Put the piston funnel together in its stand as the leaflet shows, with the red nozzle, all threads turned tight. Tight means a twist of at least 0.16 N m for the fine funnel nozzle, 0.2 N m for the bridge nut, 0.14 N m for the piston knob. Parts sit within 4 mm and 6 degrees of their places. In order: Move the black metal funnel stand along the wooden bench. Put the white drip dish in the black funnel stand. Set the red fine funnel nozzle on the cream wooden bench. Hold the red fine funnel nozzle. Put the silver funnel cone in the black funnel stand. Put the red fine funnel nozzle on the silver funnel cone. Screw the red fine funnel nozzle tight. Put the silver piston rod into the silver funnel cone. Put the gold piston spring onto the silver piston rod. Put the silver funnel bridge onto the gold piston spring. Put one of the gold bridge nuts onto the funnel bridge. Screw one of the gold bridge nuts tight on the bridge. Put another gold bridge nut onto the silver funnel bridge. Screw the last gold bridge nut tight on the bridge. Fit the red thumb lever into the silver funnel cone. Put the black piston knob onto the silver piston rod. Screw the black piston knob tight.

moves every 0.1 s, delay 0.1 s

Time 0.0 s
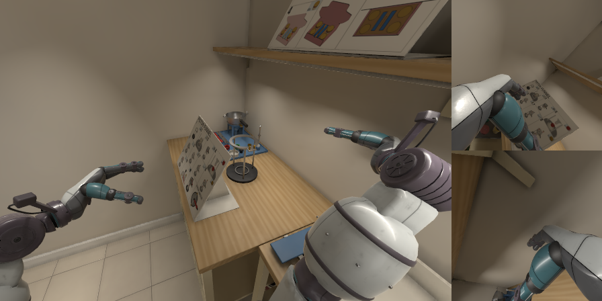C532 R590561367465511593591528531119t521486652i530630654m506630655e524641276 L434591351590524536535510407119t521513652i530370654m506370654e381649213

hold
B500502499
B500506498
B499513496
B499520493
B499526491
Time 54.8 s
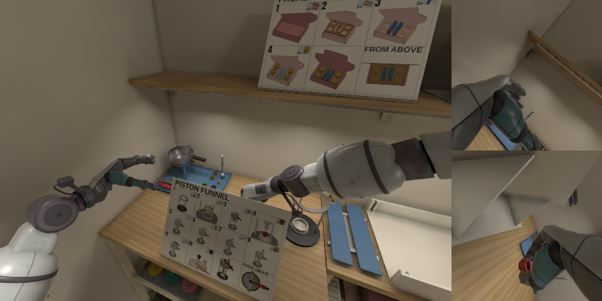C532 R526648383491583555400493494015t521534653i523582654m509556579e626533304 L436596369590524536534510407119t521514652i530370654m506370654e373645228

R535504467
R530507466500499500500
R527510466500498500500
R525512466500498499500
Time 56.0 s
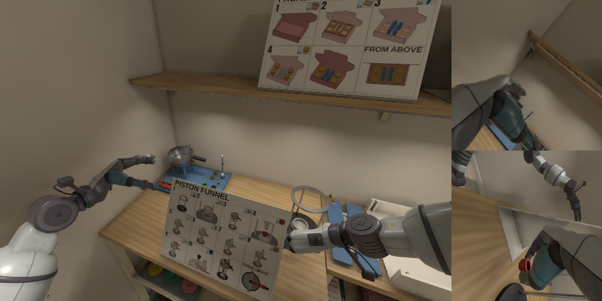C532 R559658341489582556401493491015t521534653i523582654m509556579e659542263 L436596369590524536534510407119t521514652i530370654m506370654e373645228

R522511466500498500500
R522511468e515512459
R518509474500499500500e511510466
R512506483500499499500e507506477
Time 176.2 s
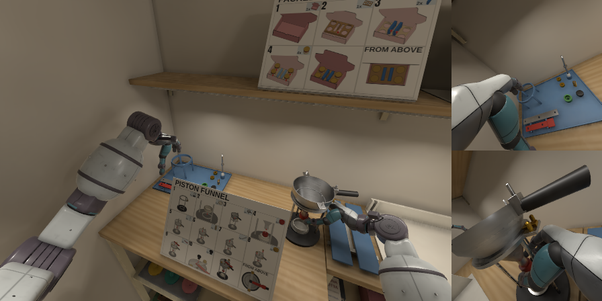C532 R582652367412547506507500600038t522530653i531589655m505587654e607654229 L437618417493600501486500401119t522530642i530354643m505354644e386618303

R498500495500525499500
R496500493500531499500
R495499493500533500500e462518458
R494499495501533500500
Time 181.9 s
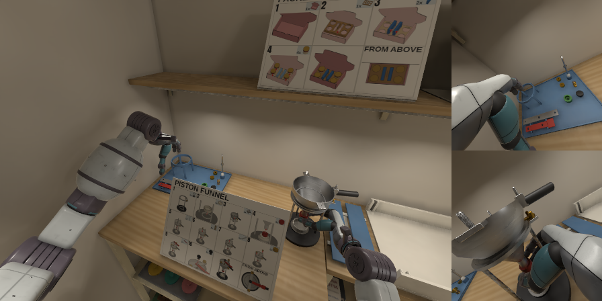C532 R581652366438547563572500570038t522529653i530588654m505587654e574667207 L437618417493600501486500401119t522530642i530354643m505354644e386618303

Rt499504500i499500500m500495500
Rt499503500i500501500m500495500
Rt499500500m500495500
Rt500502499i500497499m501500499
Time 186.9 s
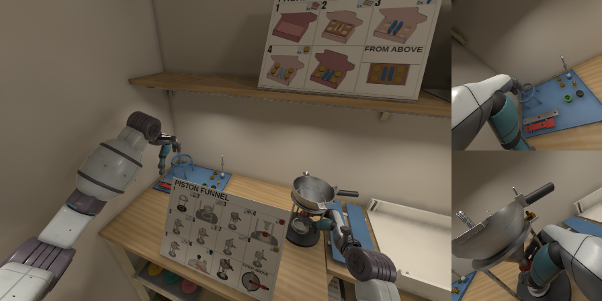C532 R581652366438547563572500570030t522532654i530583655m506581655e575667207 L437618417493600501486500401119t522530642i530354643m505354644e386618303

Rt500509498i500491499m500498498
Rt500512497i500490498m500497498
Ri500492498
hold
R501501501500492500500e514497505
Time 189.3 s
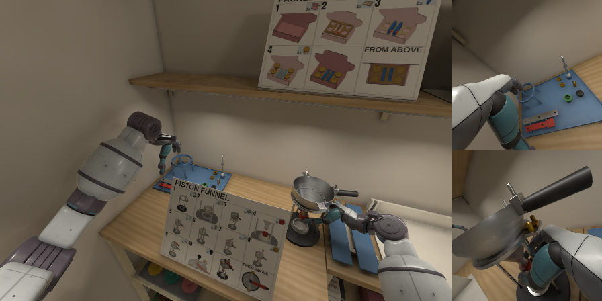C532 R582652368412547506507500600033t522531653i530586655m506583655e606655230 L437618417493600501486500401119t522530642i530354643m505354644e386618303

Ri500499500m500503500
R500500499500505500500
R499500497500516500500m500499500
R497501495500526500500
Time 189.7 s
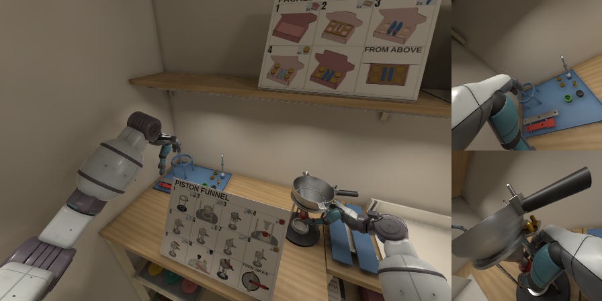C532 R582652367412547508509500600039t522528653i530588655m506588655e606655229 L437618417493600501486500401119t522530642i530354643m505354644e386618303

R496500493500532500500e464520455
R495499493500534500500t499500500e457519458
R494499494501533500500e440521469
R494499496501531500500e435519479
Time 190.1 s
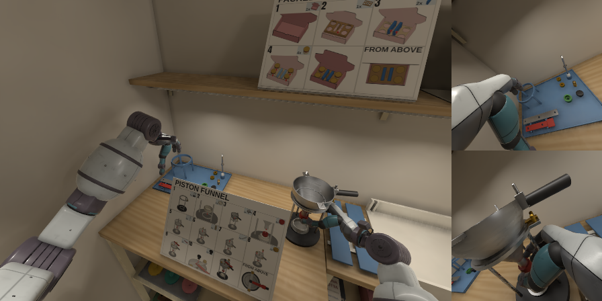C532 R582652367423548542548501588039t522528653i530587655m506588654e593662213 L437618417493600501486500401119t522530642i530354643m505354644e386618303

R496500498501521500500e455511488
hold
hold
hold
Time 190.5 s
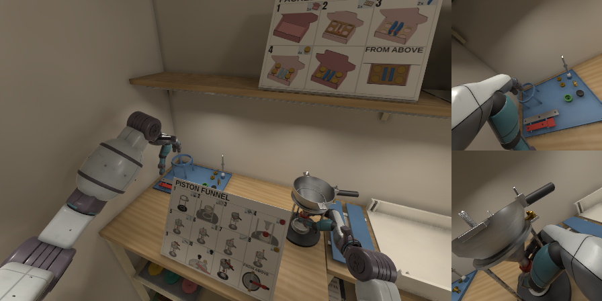C532 R581652366438547563572500570039t521528653i530587655m506588654e576667207 L437618417493600501486500401119t522530642i530354643m505354644e387618303

hold
hold
Rt500504500i500496500m500497500
Rt500506500i500494500m500495500
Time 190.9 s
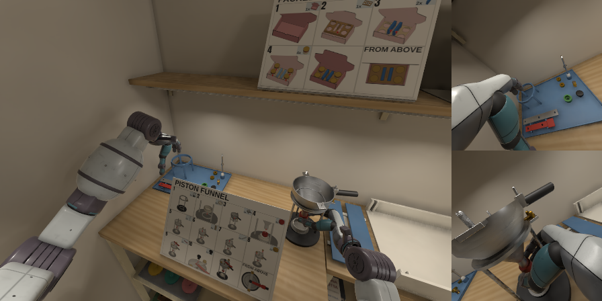C532 R581652366438547563571500570039t521528653i530587655m506588654e576667207 L437618417493600501486500401119t522530642i530354643m505354644e386618303

hold
Rt500505500i500500499m500495500
Rt500500499m500495500
Rm500495500
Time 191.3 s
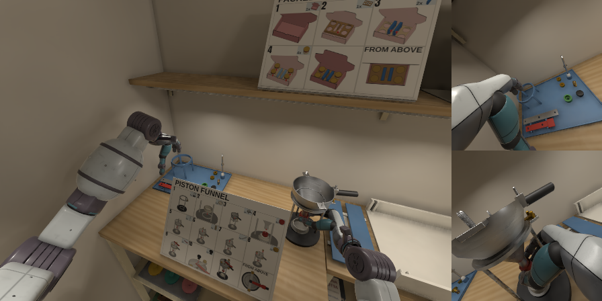C532 R581652366438547563571500570030t521532654i530584655m506582654e575667207 L437618417493600501486500401119t522530642i530354643m505354644e386618303

Rt500504499i500497500m500500499
Rt501510499i500494500m500499499
Ri500494499
Rt501511498m500498499
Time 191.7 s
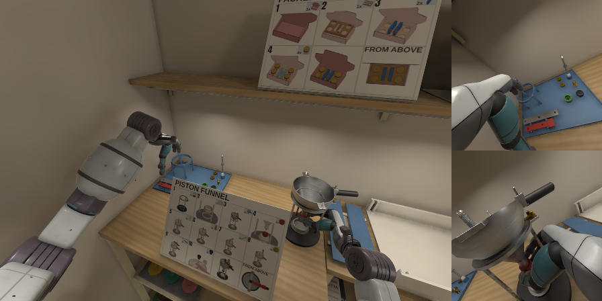C532 R581652366438547563571500570029t521533653i530584655m506581654e576667207 L437618417493600501486500401119t522530642i530354643m505354644e386618303

Ri500494498m500497499
hold
R501500501500495500500e509498503
R503501502500484500500e528494511
R505501504499473500500t500510497i499493498e546488521
R506501506499466500500t500512497i499492498e555483532
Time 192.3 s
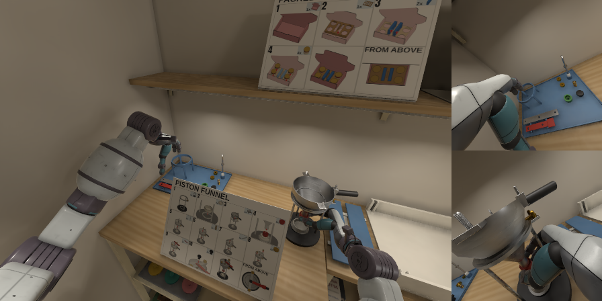C532 R581652367433547557565500576028t522534653i530584654m506581654e580666209 L437618417493600501486500401119t522530642i530354643m505354644e387618304

R506499507500464500500t500513497i499490498m500497499e558477539
R505500506500465501500t500514497e552475543
R504499505500470501500
R503499503500482500500
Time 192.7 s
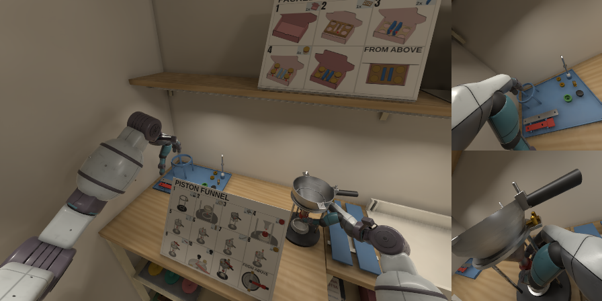C532 R581652367414547520523500597027t522534653i530584654m505580654e601658223 L437618417493600501486500401119t522530642i530354643m505354644e386618303

R502499501500493500500
hold
hold
Rt500509498i500493498m501498499
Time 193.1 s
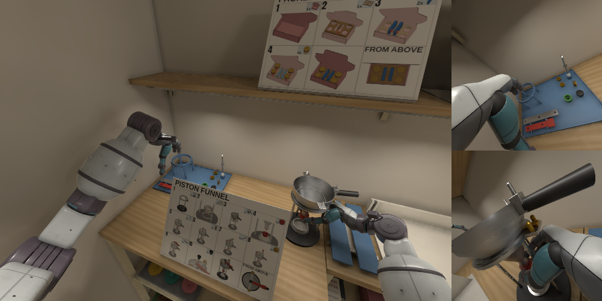C532 R582652368412547506507500600027t522535653i530584654m505580654e607655230 L437618417493600501486500401119t522530642i530354643m505354644e387618303

Rt500502500i500498500m500499500
Rt500499500i500501500m500500499
Rm500501500
Rt500499500
Rt500499500i500501500m500501500
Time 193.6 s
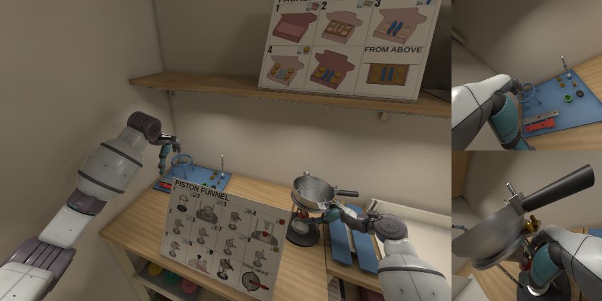C532 R582652368412547506507500600030t522533653i530586655m505582654e607655230 L437618417493600501486500401119t522530642i530354643m505354644e386618303

Rt500496500i500503500m500503500
Ri500504500m500504500
hold
Rt500498500i500500499m500503500
R500500499500503500500i500498500
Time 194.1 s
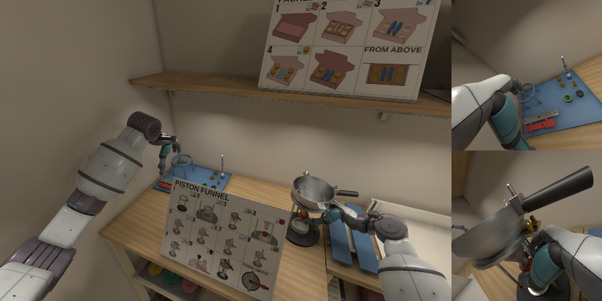C532 R582652368412547506507500600038t521529653i530590655m505586654e607655230 L437618417493600501486500401119t522530642i530354643m505354644e386618303

R499500497500513500500
R498500495500524500500
R496500493500531500500i500499500
R495499493500534500500e462518456
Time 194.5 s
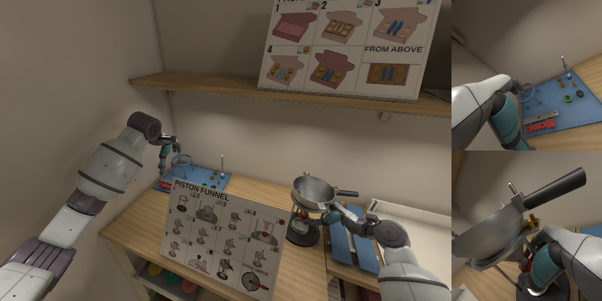C532 R582652367414547520523501597039t521528653i530588655m505588654e602658222 L437618417493600501486500401119t522530642i530354643m505354644e386618303

R494499495501533500500
R494500496501532499500e435520476
R495500497501524500500e447515486
R497499499501512500500e474506493
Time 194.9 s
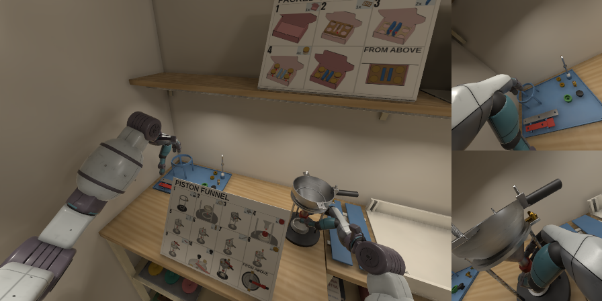C532 R581652367432547556564501577039t521528653i530588655m505588654e582666209 L437618417493600501486500401119t522530642i530354643m505354644e386618304

hold
hold
hold
hold
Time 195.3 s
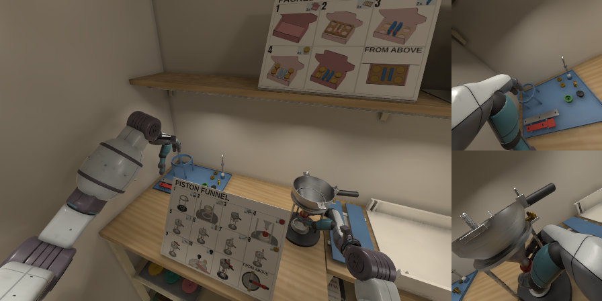C532 R581652367438547563571500570039t521528653i530588655m505588654e576667207 L437618418493600501486500401119t522530642i530354643m505354644e386618303

Rt500503500i500498500m501498500
Rt500506500i500495500m501495500
Ri500495500
Rt500505500i500499500m500495500
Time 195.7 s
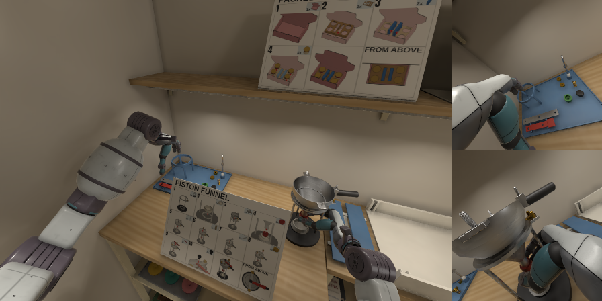C532 R581652367438547563571500570035t521531653i530586655m506586654e576667207 L437618417493600501486500401119t522530642i530354643m505354644e387618303

Rt500501500i500501500m500495500
Rt500500499m500499500
Rt500506498i500494499m500499499
Rt501510497i500491498m500498498
Rt500507499i500494499m500498499
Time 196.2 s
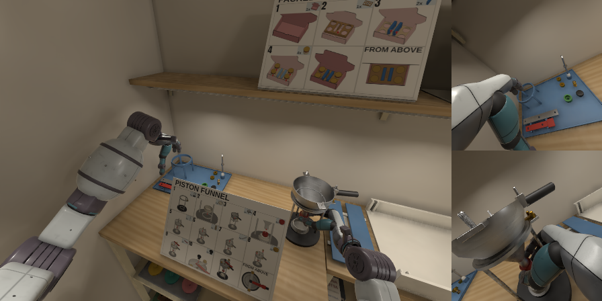C532 R581652367438547563571500570029t522534653i530584655m506582654e576667207 L437618417493600501486500401119t522530642i530354643m505354644e386618303

Rt500507499i500494499
R501500500500498500500t500509498m500497499e505499501
R502501502499487500500t501510498i500493498e522496508
R504501504499476500500i500492498e544489517
R506501506500468500500t501511498m500497499e553484528
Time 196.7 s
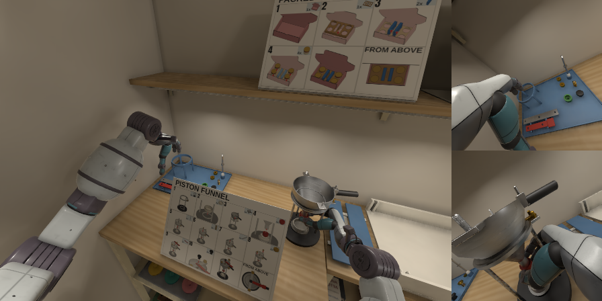C532 R581652367432547556563500577028t522535653i530584655m506582654e579666209 L437618417493600501486500401119t522530642i530354643m505354644e387618304

R506501506500464500500t500513497i499490498m500496499e558479537
R505500506500464500500e554476542
R504499506500468500500
R503499504500478500500m500498499
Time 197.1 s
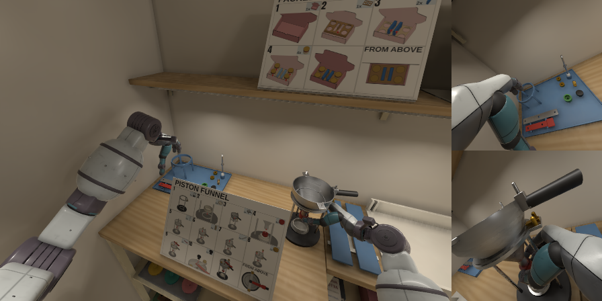C532 R581652367414547518520500598027t522535653i530584655m506580654e600659222 L437618417493600501486500401119t522530642i530354643m505354644e386618303

hold
hold
R501500499500500500500
R501500499t500511497i500491497
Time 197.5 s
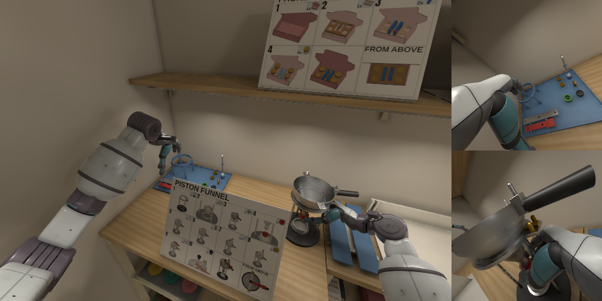C532 R582652367412547506507500600027t522535653i530584655m505581654e607654230 L437618417493600501486500401119t522530642i530354643m505354644e386618303

Rt500504499i500496499m500499500
Rt500499500i500499500m500499500
Ri500501500m500501500
Rt500499500
Rt500499500i500501500m500501500
Rt500497500i500502500m500502500
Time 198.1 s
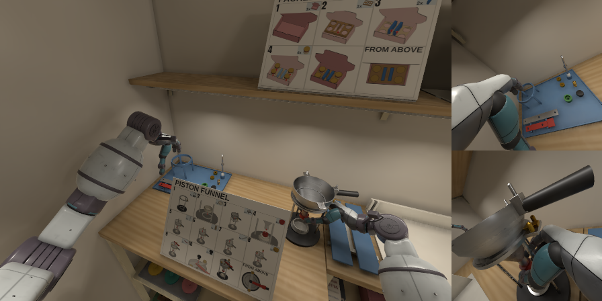C532 R582652367412547506507500600031t522534653i530587655m505583654e607654230 L437618417493600501486500401119t522530642i530354643m505354644e386618303

Rt500496500i500504500m500504500
hold
Rt500497500i500501500
R500500500500501500500i500498500
R499500499500509500500
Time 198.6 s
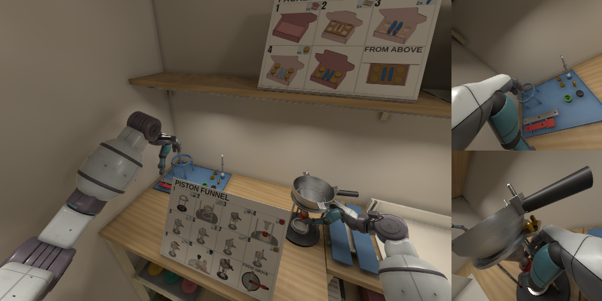C532 R582652367412547506507500600038t522530653i530590655m505587654e607654230 L437618417493600501486500401119t522530642i530354643m505354644e386618303

R498500496500521500500
R497500493500530500500
R496499493500533500500e464519455
R494499494501534500500e450520463
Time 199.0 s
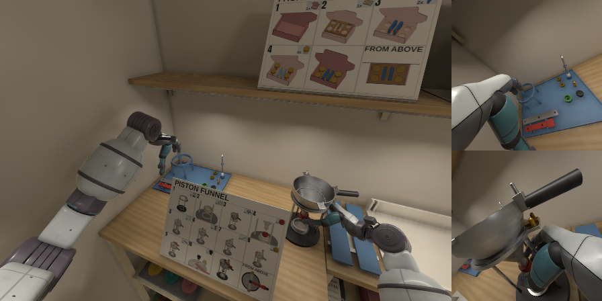C532 R582652367416547527531501595038t522529653i530588655m505587654e600659219 L437618417493600501486500401119t522530642i530354643m505354644e386618303

R494500495501533500500m500501500e435521473
R495500497501527500500e440517483
R497499499501516500500e466508492
hold
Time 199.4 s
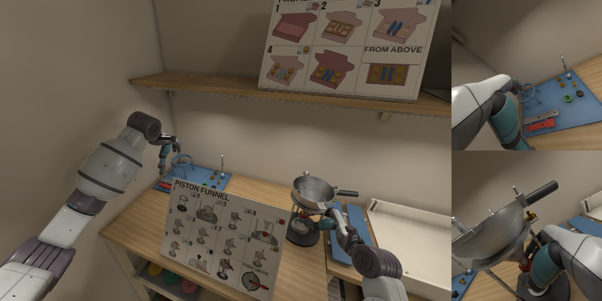C532 R581652366435547560568500573039t522529653i530588655m505588654e579666208 L437618417493600501486500401119t522530642i530354643m505354644e387618303

hold
hold
hold
Rt500501500i500498500m501499500
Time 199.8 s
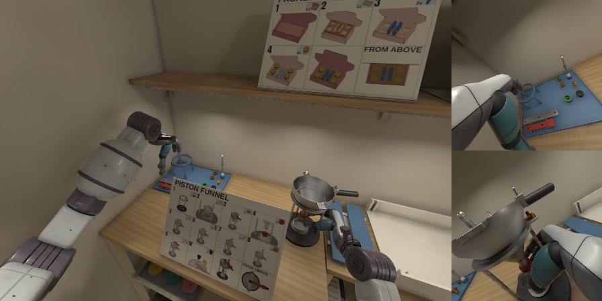C532 R581652366438547564572500570039t522529653i530588655m505588654e576667207 L437618417493600501486500401119t522530642i530354643m505354644e386618303

Rt500504500i500494500m501496500
Rt500505500i500494500
Ri500493499m500496500
Rt499504500i500499499m500496500
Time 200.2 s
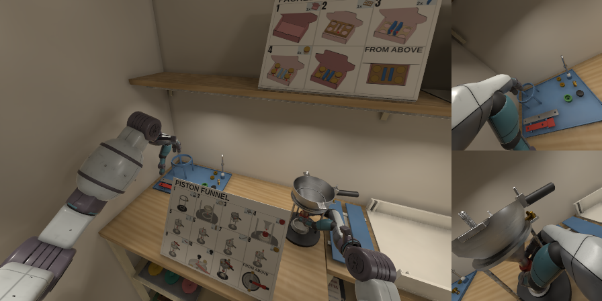C532 R581652366439547564572500570032t522532653i530584655m506585654e576667207 L437618417493600501486500401119t522530642i530354643m505354644e386618303

Rt499499500m500496500
Rm500496500
Rt500503500i500497500m499500500
Rt501510498i500494499m500499499
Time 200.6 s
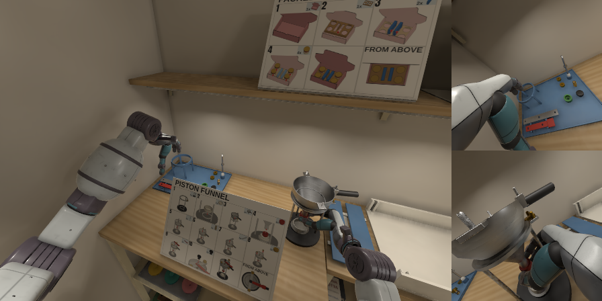C532 R581652366438547564572500570030t522532654i530583655m506581655e576667207 L437618417493600501486500401119t522530642i530354643m505354644e386618303

Rt501512498i500493499m500499499
Rm500498499
Ri500493498m500497499
R500500500500499500500
R501501501500490500500e516496506
R503501503500479500500e537491514
R505501505499470500500t500511497i499491498e548486526
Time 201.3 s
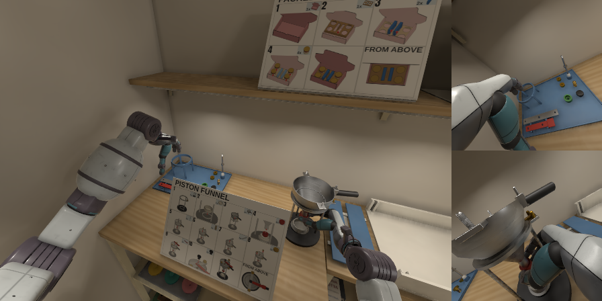C532 R581652366436547560568500573028t522534653i530583654m506581654e579666207 L437618417493600501486500401119t522530642i530354643m505354644e387618303

R505501506499466500500t500513497i499490498m500497499e556481534
R505500506500465500500t500514496e555477540
R504500506500466500500e548475543
R503499504500473500500i500489497
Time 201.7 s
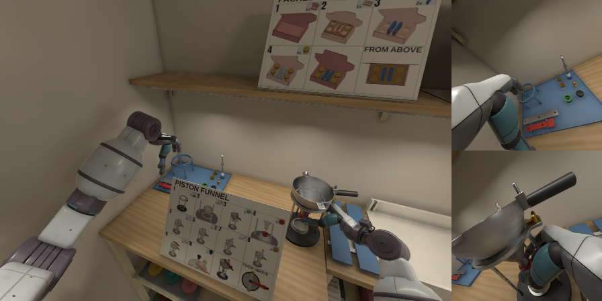C532 R581652367416547527531500595027t522534653i530583655m506580654e599660220 L437618417493600501486500401119t522530642i530354643m505354644e386618303

R503499502500486500500
hold
hold
hold
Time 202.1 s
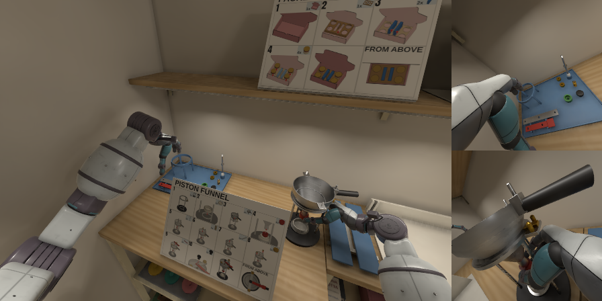C532 R582652367412547506507500600027t522534653i530583655m505580654e607654229 L437619417493600501486500401119t522530642i530354643m505354644e386618303

Rt500507499i499494499m500498500
Rt500501500i500499500m500499500
Rt500499500i500501500m500501500
hold
